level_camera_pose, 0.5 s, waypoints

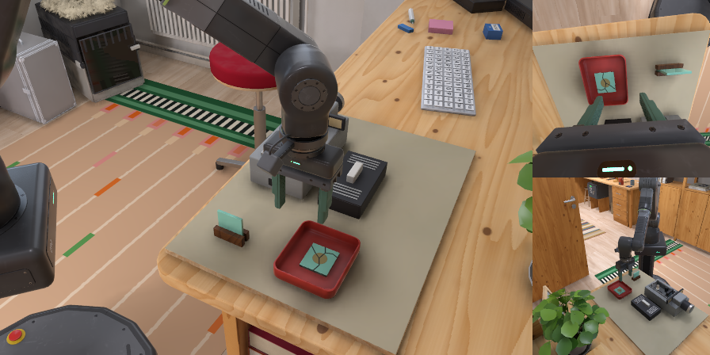R 48 527 568, 0 100 0, -87 0 49, 66. Base. Camera 642, -1 63 77, 100 2 0
R512632392500600500413500549066 B500500500

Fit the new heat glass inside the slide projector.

R482634400500600500413500549066
